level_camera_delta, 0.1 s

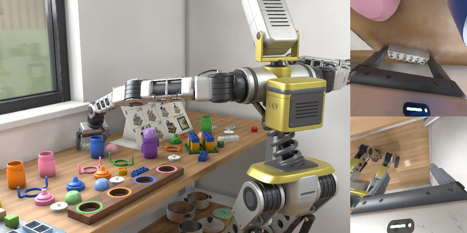R 511 376 1772, 0 100 0, 57 0 82, 107. L -377 527 1694, -28 86 42, -84 0 -55, 107. Base. Camera 545, 0 23 97, 100 0 0

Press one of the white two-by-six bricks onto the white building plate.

L499500500500500500464 B500500500
